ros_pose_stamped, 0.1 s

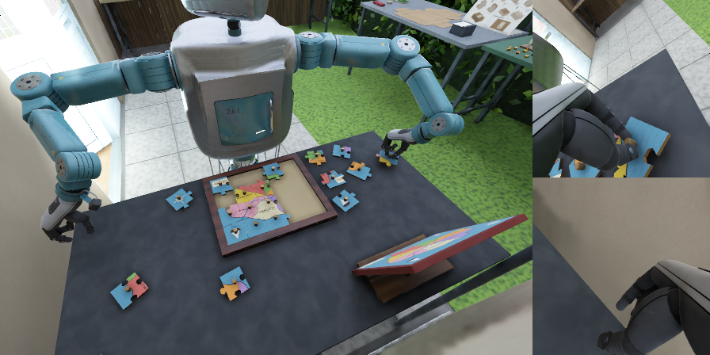R 386 -540 90, 0 0 -100, 23 -97 0, 22, tips 16 21 125, 15 72 125, 7 44 74. L 349 499 50, 0 0 -100, 91 41 0, 1, tips 15 -35 125, 16 -58 126, 7 -44 70. Base. Camera 848 -146 677, -64 20 -75, 30 95 -1
right_pose: {position: {x: 0.3861, y: -0.5399, z: 0.0897}, orientation: {x: 0.993, y: 0.116, z: 0.002, w: 0.001}}
right_gripper: {position: 0.0220}
right_thumb: {thumb_x: 0.0155, thumb_y: 0.0209, thumb_z: 0.1249}
right_index: {index_x: 0.0148, index_y: 0.0721, index_z: 0.1250}
right_middle: {middle_x: 0.0066, middle_y: 0.0436, middle_z: 0.0739}
left_pose: {position: {x: 0.3489, y: 0.4992, z: 0.0503}, orientation: {x: 0.543, y: 0.840, z: 0.000, w: 0.002}}
left_gripper: {position: 0.0010}
left_thumb: {thumb_x: 0.0147, thumb_y: -0.0348, thumb_z: 0.1245}
left_index: {index_x: 0.0160, index_y: -0.0575, index_z: 0.1263}
left_middle: {middle_x: 0.0066, middle_y: -0.0440, middle_z: 0.0696}
base: {forward: 0.0000, left: 0.0000, turn_left: 0.000}

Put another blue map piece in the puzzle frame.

right_pose: {position: {x: 0.3860, y: -0.5401, z: 0.0896}, orientation: {x: 0.993, y: 0.116, z: 0.002, w: 0.001}}
right_gripper: {position: 0.0216}
right_thumb: {thumb_x: 0.0157, thumb_y: 0.0208, thumb_z: 0.1249}
right_index: {index_x: 0.0147, index_y: 0.0721, index_z: 0.1249}
right_middle: {middle_x: 0.0066, middle_y: 0.0436, middle_z: 0.0740}
left_pose: {position: {x: 0.3500, y: 0.4620, z: 0.0863}, orientation: {x: 0.507, y: 0.862, z: -0.002, w: 0.002}}
left_gripper: {position: 0.0006}
left_thumb: {thumb_x: 0.0156, thumb_y: -0.0403, thumb_z: 0.1233}
left_index: {index_x: 0.0168, index_y: -0.0518, index_z: 0.1247}
left_middle: {middle_x: 0.0065, middle_y: -0.0440, middle_z: 0.0701}
base: {forward: 0.0000, left: 0.0002, turn_left: 0.000}
